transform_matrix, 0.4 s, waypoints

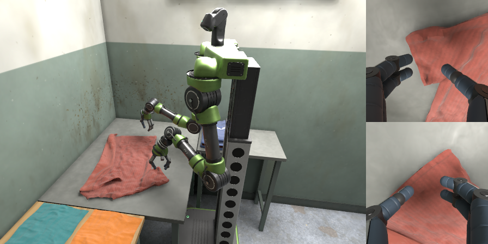R 510 -369 918, 1 -5 -100, -87 50 -4, 40, tips 0 -29 146, 12 28 146, -12 28 147. L 308 89 921, 2 -1 -100, 96 29 2, 43, tips 0 31 145, 12 -30 146, -12 -29 146. Base. Camera 65 1120 1760, 10 -88 -46, -99 -12 2
right matrix: -0.500 -0.866 0.011 0.510 -0.865 0.499 -0.053 -0.369 0.041 -0.036 -0.999 0.918; gripper: 0.040; thumb: 0.000 -0.029 0.146; index: 0.012 0.028 0.146; middle: -0.012 0.028 0.147
left matrix: -0.286 0.958 0.024 0.308 0.958 0.286 -0.009 0.089 -0.015 0.020 -1.000 0.921; gripper: 0.043; thumb: 0.000 0.031 0.145; index: 0.012 -0.030 0.146; middle: -0.012 -0.029 0.146
base: 0.000 0.000 0.000

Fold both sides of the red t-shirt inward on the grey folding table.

right matrix: -0.507 -0.862 0.001 0.486 -0.861 0.506 -0.057 -0.367 0.048 -0.030 -0.998 0.919; thumb: 0.000 -0.030 0.146; index: 0.012 0.028 0.147
left matrix: -0.207 0.978 0.004 0.292 0.978 0.207 -0.003 0.091 -0.004 0.004 -1.000 0.917
